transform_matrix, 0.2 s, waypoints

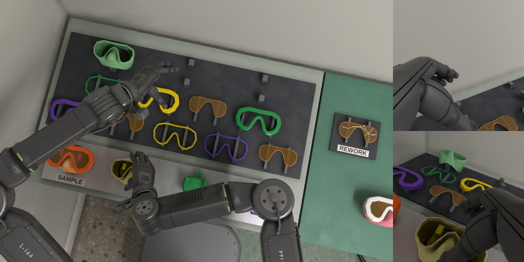R 364 238 105, -1 46 -89, 100 3 0, 81, tips 12 -9 104, 18 87 105, 3 88 106, -10 88 102, -23 85 88. L 594 169 238, 7 -58 -81, -99 4 -11, 81, tips 13 11 103, 17 -88 105, 4 -90 105, -10 -90 102, -23 -88 86. Base. Camera 367 61 1146, 14 2 -99, 21 -98 1
right matrix: -0.023 1.000 -0.014 0.364 0.890 0.026 0.456 0.238 0.456 -0.002 -0.890 0.105; gripper: 0.081; thumb: 0.012 -0.009 0.104; index: 0.018 0.087 0.105; middle: 0.003 0.088 0.106; ring: -0.010 0.088 0.102; little: -0.023 0.085 0.088
left matrix: -0.091 -0.994 0.066 0.594 -0.810 0.035 -0.585 0.169 0.579 -0.107 -0.808 0.238; gripper: 0.081; thumb: 0.013 0.011 0.103; index: 0.017 -0.088 0.105; middle: 0.004 -0.090 0.105; ring: -0.010 -0.090 0.102; little: -0.023 -0.088 0.086
base: 0.000 0.000 0.000

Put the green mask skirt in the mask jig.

right matrix: -0.023 1.000 -0.015 0.363 0.890 0.027 0.455 0.238 0.456 -0.003 -0.890 0.130; index: 0.018 0.086 0.105; ring: -0.010 0.089 0.102; little: -0.023 0.086 0.087
left matrix: -0.091 -0.994 0.066 0.594 -0.812 0.035 -0.583 0.169 0.577 -0.107 -0.810 0.237; thumb: 0.013 0.011 0.104; index: 0.017 -0.089 0.105; little: -0.023 -0.087 0.087
